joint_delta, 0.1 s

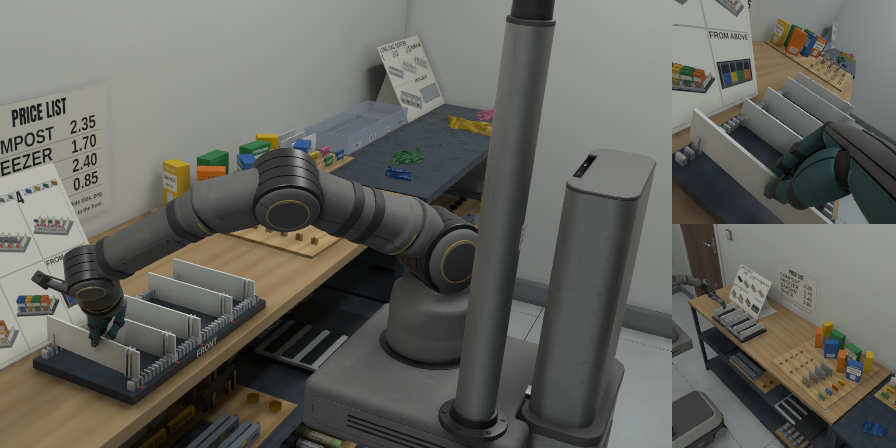R joints -53 60 -33 74 -15 57 135, 556 169 80, 31 3 -95, 7 -100 -1, 0, tips 12 32 105, 17 44 105, 3 44 104. Torso joints 579. Base. Camera -268 1065 757, 39 -84 -36, -89 -44 6

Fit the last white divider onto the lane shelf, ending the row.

R495502500510500491508500t501511496i499495498m501496498 B500500500
